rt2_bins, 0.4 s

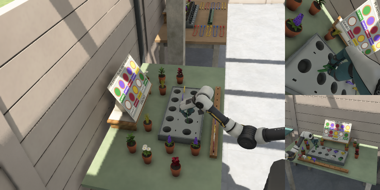R 646 -292 110, 4 -26 -96, 97 23 -2, 0, tips 15 38 124, 25 51 126, 6 53 125, -10 42 56, -22 42 51. Base. Camera 289 802 1161, 41 -68 -61, -89 -45 -9

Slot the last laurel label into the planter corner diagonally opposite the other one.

0 128 128 128 128 128 128 255 128 128 128 128 128 128 128 128 128 128 128 128 128 128 128 116 147 132
